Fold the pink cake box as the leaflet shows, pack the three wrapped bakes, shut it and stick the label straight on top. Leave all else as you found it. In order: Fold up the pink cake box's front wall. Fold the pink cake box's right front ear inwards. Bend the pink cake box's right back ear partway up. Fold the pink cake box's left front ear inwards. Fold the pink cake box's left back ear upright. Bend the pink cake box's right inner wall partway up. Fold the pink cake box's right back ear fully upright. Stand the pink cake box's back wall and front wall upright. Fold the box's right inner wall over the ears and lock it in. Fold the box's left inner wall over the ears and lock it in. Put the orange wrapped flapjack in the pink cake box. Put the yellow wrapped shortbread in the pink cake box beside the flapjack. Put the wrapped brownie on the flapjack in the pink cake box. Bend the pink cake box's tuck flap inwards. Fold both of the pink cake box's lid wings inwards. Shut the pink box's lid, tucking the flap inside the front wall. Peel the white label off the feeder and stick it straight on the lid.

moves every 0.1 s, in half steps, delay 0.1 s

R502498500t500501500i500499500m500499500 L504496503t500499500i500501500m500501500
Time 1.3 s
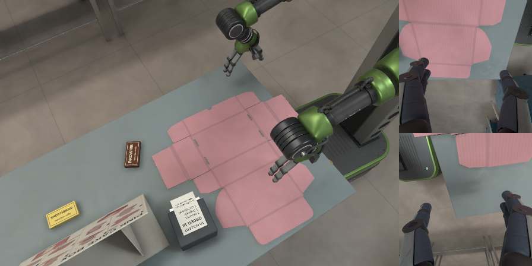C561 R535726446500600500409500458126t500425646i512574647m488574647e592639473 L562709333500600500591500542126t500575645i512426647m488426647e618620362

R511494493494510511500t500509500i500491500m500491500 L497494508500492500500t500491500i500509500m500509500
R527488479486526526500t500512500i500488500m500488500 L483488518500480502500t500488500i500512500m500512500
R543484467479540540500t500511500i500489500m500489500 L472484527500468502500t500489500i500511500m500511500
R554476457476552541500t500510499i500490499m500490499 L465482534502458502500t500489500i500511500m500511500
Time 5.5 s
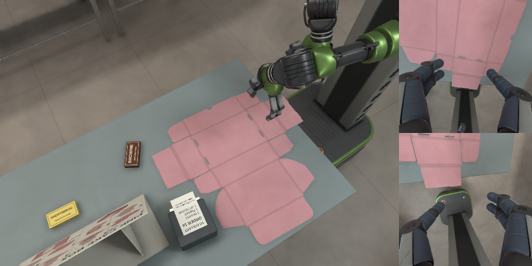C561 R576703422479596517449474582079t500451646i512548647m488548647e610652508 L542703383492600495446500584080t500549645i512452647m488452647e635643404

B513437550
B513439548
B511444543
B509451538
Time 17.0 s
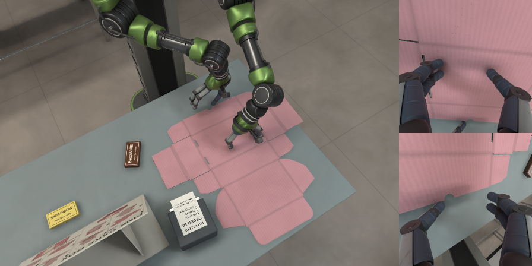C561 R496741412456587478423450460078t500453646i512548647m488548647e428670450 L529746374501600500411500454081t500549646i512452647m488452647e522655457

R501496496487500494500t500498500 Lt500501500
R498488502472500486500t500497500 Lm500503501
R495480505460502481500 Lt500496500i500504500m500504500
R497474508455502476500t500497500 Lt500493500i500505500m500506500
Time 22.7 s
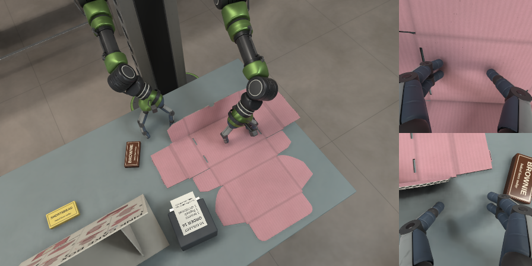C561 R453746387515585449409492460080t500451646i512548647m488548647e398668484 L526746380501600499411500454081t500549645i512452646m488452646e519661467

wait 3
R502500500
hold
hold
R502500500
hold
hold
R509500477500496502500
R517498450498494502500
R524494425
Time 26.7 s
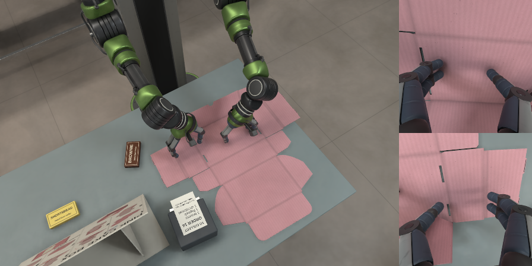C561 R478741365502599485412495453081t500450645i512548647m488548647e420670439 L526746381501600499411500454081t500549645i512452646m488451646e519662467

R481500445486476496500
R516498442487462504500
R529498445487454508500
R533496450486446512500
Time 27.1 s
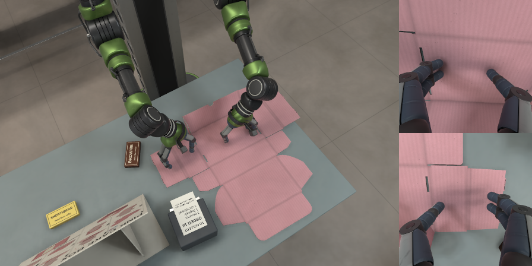C561 R474741356508597478419493442080t500451646i512548647m488548647e419669436 L526746381501600499411500454081t500549645i512452646m488451646e519662467

R532494456486440514500
R532492460484432516500
R531492464482426518500
R531492468481420522500
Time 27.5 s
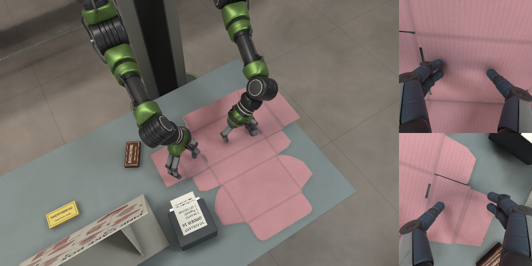C561 R479741348509596472444482419080t500451646i512548647m488548647e425665426 L526746381501600499411500454081t500549645i512452646m488451646e519662467

R530492470479416521500
R528490471479414523500
R528490471479414523500
R528490471479414523500
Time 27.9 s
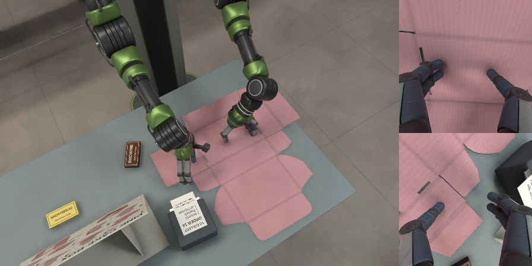C561 R483739343512593466489467406080t500451646i512548647m488548647e432661418 L526746381501600499411500454081t500549645i512452646m488451646e519662467

R528490471479414523500
R526492469479416523500
R526494469479420521500
R525496467479428521500
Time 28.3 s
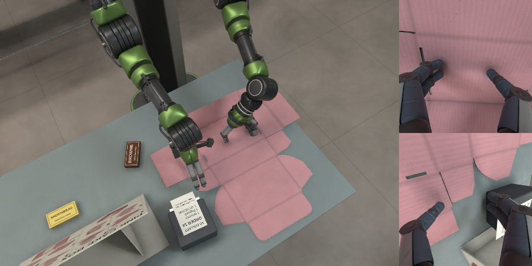C561 R488738338518591462537458417080t500451646i512548647m488548647e438656414 L526746381501600499411500454081t500549645i512452646m488451646e518662467

R523502465477434521500
R521504460477442519500
R519506462478448517500
R512504471484464512500
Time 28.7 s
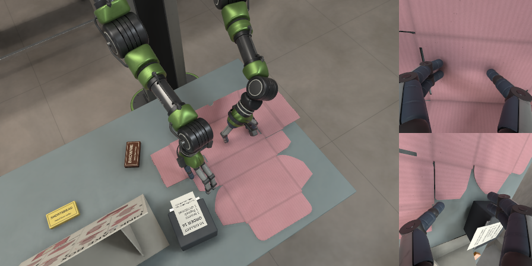C561 R492738332522588458568455442080t500451646i512548647m488548647e443653411 L526746381501600499411500454081t500549645i512452646m488451646e518662467

hold
hold
hold
hold
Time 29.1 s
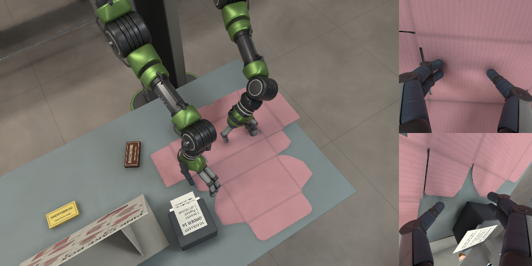C561 R493738329524587457576455453080t500451646i512548647m488548647e445650409 L526746381501600499411500454081t500549645i512452646m488451646e518662467

R497500504498502500500
R495502505498504500500
R495514505
R501526506
R511524508
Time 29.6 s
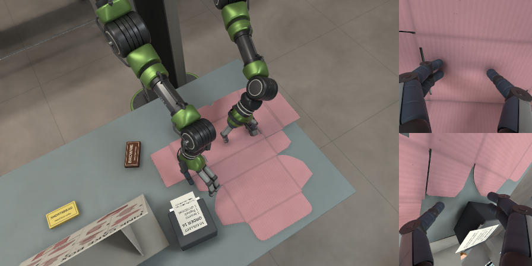C561 R492740329523586455575455452080t500451646i512548647m488548647e444651410 L526746381501600499411500454081t500549645i512452646m488451646e518662467

R519516511
R517506510
R509504507503500496500
R500494502508500485500t500498500
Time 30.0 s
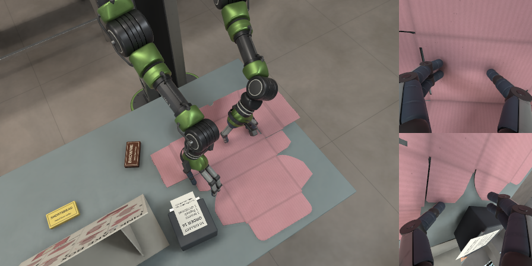C561 R494742330523586455576455452079t500452646i512548647m488548647e447649409 L526746381501600499411500454081t500549645i512452646m488451646e519662467

R494484499516500472500
R490474499521500460500t500498500
R490464497524500457500
R492460499524500455500t500501500
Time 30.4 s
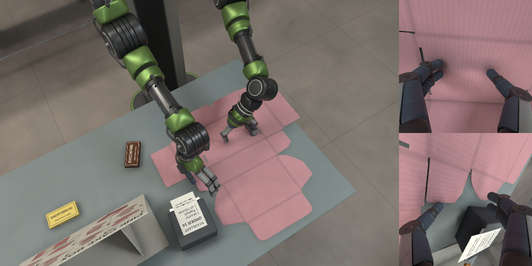C561 R493739330535586462569449449082t500449646i512548647m488548647e442652409 L526746381501600499411500454081t500549645i512451646m488451646e518662467

R498458502524500455500
R507456507519500462500t500502500
R519458513514502474500t500503500
R538468519512510485500t500503500
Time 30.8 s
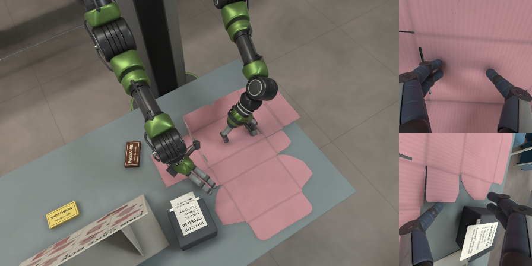C561 R492732330553580472557441443082t500449645i512548647m488548647e435654409 L526746381501600499411500454081t500548645i512450646m488450646e519662467

R553480525511518493500t500503500
R573488530510528501500
R584498535509534507500
R590510538509540511500
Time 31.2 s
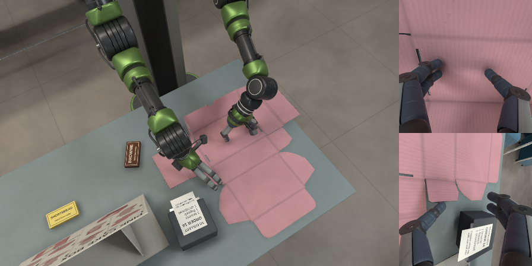C561 R499727332551581471551444435075t500456644i512548647m488548647e436654409 L526746381500600499412500453079t500545645i512450646m488448646e519662467

R590526538507542511500t500494502
R582546535503540510500t500488503
R569538525497534506500t500496501
R549542529492522501500t500499500
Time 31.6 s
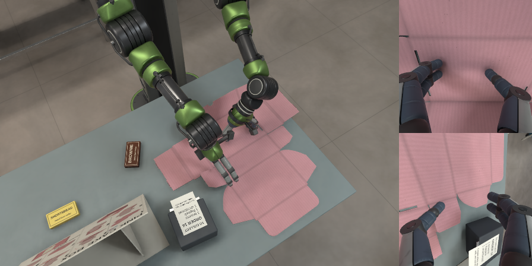C561 R513731338538585464540450423080t500451646i512548647m488548647e446650409 L526746382500600500412500453079t500546645i512451646m488449646e519662468

R535542529485512494500
R522532519485504492500t500500499
hold
hold
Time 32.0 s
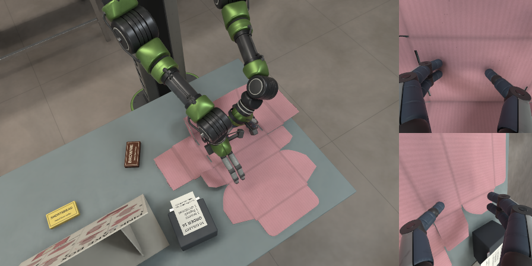C561 R518737341537582456533444424080t500451646i512548647m488548647e450650412 L526746381500600499412500453079t500546645i512450646m488449646e519662468

hold
R500502500
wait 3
R498504498
hold
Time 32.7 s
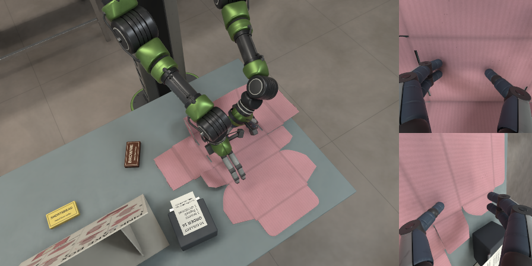C561 R518737341538581455533443425080t500451645i512548647m488548647e449650413 L526746381500600500412500453079t500545645i512450646m488449646e518662468

hold
R500500498
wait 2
R487474488509500505500
R471450476515500508500
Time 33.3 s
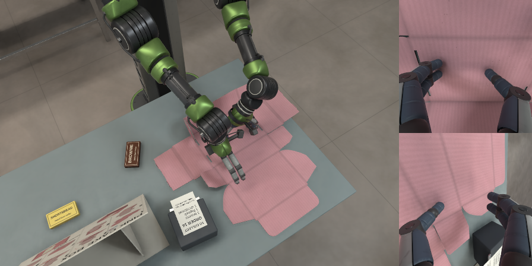C561 R518738341538581455533443425080t500451645i512548647m488548647e450650413 L526746381500600500412500453079t500545645i512450646m488449646e518662468

R450434463515500508500
R434438463511504506500 L495520509
R431442475512514500500 L496492512
R439444490517530494500 L500460516
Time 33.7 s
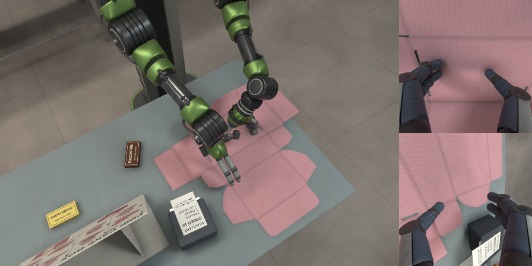C561 R512729337535585461534449421080t500451645i512548647m488548647e447650410 L526746381500600500412500453079t500545645i512450646m488449646e518662468

R455456518522548489500 L501432522500502500500
R474466545524562483500 L507408525496502497500t500502499m500501500
R491482571525574481500 L511412540495500495500
R503494587527582479500 L517422551493500495500t500501500
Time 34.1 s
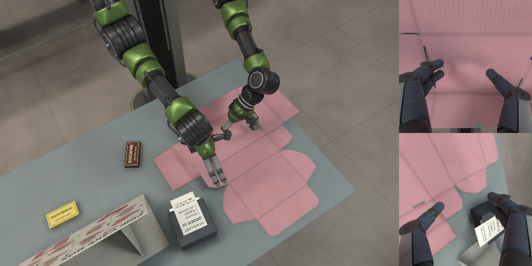C561 R504722337530588463514457411080t500451645i512548647m488548647e440656414 L526739383500600499411500454079t500548646i512452646m488452647e517665474

R512506592527586479500 L522438565489498492500
R514514593527586479500 L528452578487498490500
R516520591525584479500 L532466595484498486500
R516526591525580481500 L536476608480498483500
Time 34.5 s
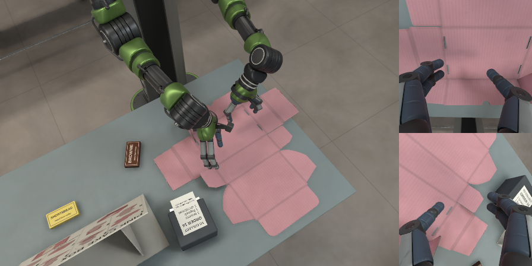C561 R505722351523590463467471410080t500451645i512548647m488548647e434663425 L530727393504600494411501454080t500549646i512452646m488452646e514669486

R517534587523578481500 L538486620478498483500
R515542583518574482500 L539494628476498481500
R517552573516566484500 L539500628476498481500
R516560563512556487500 L538508622476498481500
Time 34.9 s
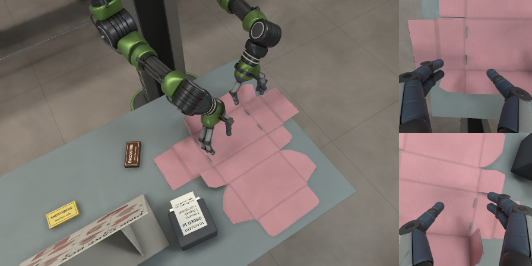C561 R508727365516592465429486431080t500451645i512548647m488548647e429668436 L536724410513598482412503452080t500549646i512452646m488452646e507673507

R512562546509542491500 L536516610476498481500
R508564533505528493500 L533524597478498481500
R504564519 L527534582480496481500
R499562510 L523544568482496482500
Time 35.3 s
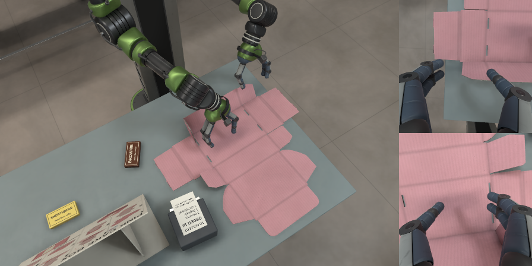C561 R510737373512594467413494452080t500451645i512548647m488548647e426670442 L543726428523592469413505451080t500549646i512452646m488452646e496671525

R497552504 L518554547484496484500
R498540502500500500500 L514562528486498486500
R500532500 L511562508489498490500
R500526500 L509560491493498493500
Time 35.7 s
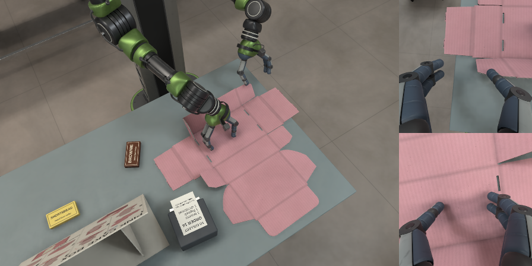C561 R510746374512594467411496454080t500451645i512548647m488548647e427669441 L547734437531587461414508449080t500549646i512452646m488452646e487668530

R498526502m500499500 L511556477
L510550467
Rm500497501 L510536471
Rt500498501
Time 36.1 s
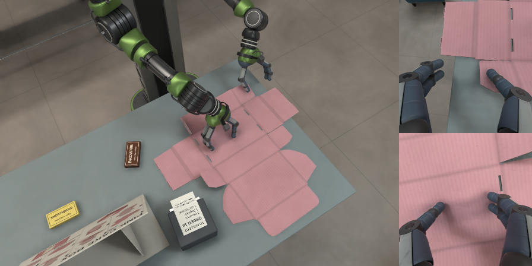C561 R511746374513593467411496454080t500452645i512548647m488550646e428669441 L548743435534584458415508448080t500549646i512452646m488452646e490669528

Rm500496502
Rt500497501m500495502
Rt500497501
Rt500497501m500495502 Lt500501500
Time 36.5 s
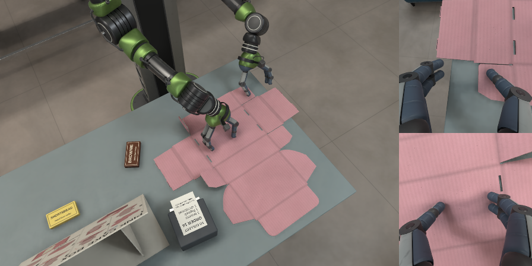C561 R511746374513593467411496454080t500452645i512548647m488550646e427669441 L549745433534584458415508448079t500549646i512452646m488452646e491670527

Rm500494502 L500496500502498498500
L495482505505492495500
Rt500496501 L490468511507486493500
Rm500493502 L488456515507484493500
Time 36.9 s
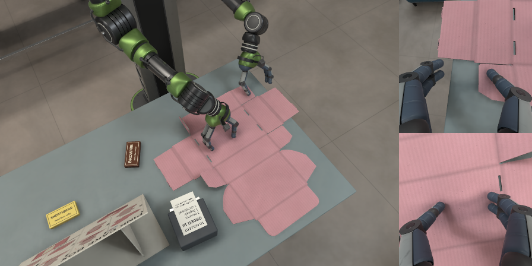C561 R511746374513594467411496454080t500452645i512548647m488550646e427669441 L549744433536584459416510446080t500549646i512452646m488452646e491670527

L488450517505484493500
L487446520505488493500
Rt500496500m500493501 L487448524505490493500
L486450528505494493500
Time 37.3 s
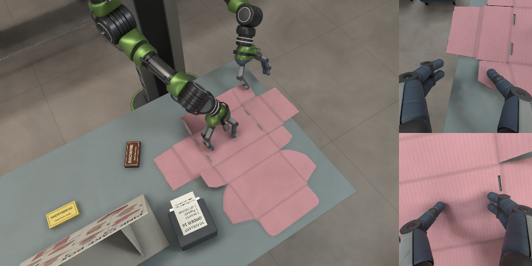C561 R511746374513593467411496454080t500452646i512548647m488549647e427669441 L546736437542584465421515440080t500549646i512452646m488452646e489668534

L484464532
Rt500496500m500493501 L481480534503496496500
Rm500492501 L479498536
L481514534
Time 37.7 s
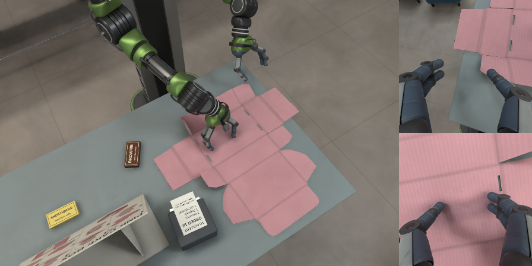C561 R510746374513593467411496454080t500451646i512548647m488549646e427669441 L544730442546583468423518438080t500549646i512452646m488452646e486665540

L486526528
L489536519
L495542509
L498548502
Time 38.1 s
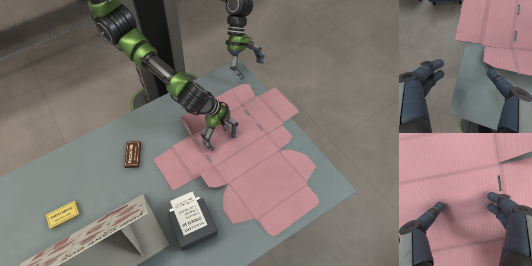C561 R510746374513593467411496454080t500451645i512548647m488549646e427669441 L541734447546583468424518438080t500549646i512452646m488452646e483663545

L500542498
hold
Rm500492502
hold
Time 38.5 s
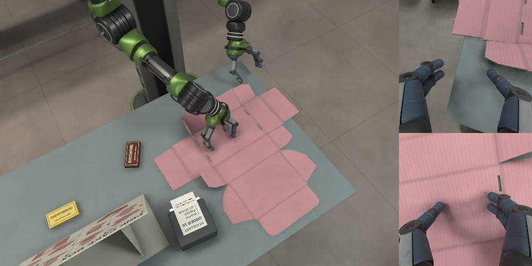C561 R510746374513593467411496454080t500451645i512548647m488549646e427669441 L541739447546583468424519438080t500549646i512452646m488452646e484663544

Rm500491502
hold
Rm500491501
hold
L503502496
L505504493
Rm500491501 L505506491
hold
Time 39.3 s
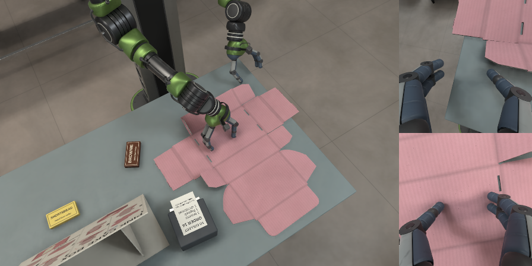C561 R510746374512593467411496454080t500451645i512548647m488548647e427669441 L541740447546583468424518438080t500549646i512452646m488452646e484663544

hold
hold
hold
L481506487497498496500
Rm500490501 L463512477493498489500
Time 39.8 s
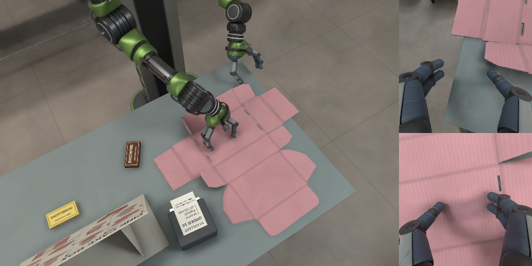C561 R510746374513593467411496454080t500451645i512548647m488548647e427669441 L541740446546583468424518438080t500549646i512452646m488452646e484664543

L448516467490496487500
L445514456488496486500
L449512443488496486500
L459506430489498489500
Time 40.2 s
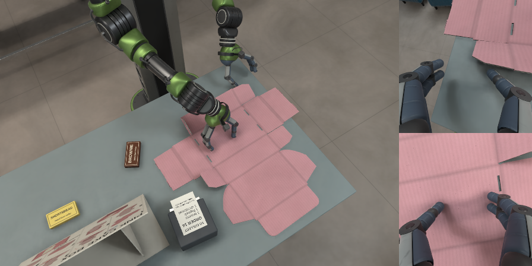C561 R510746374513593467411496454080t500451645i512548647m488548647e427669441 L535742442552578466427521435080t500549646i512452646m488452646e493663548

L476484434498500498500
L499460443507502509500
L519446450518502518500
L531448448521504523500
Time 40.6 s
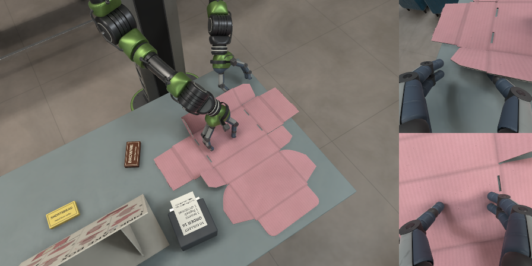C561 R510746374513593467411496454080t500451645i512548647m488548647e427669441 L530740433555576464428521434080t500549646i512452646m488452646e502666544

L535458448519506523500
L535470450514506518500
L527480463
Rt500497501 L515492480t500499500
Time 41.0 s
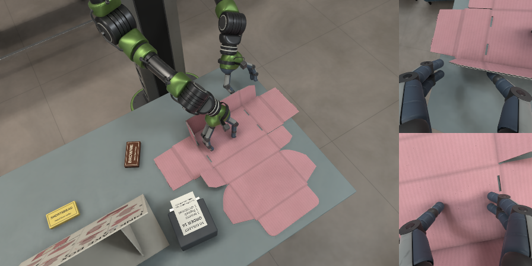C561 R510746374513593467411496454080t500451645i512548647m488548647e427669441 L534733425545585472424520439080t500549646i512452646m488452646e499669533

L497504506
L482516526496498499500
L475530539493498495500
L476542545489500492500
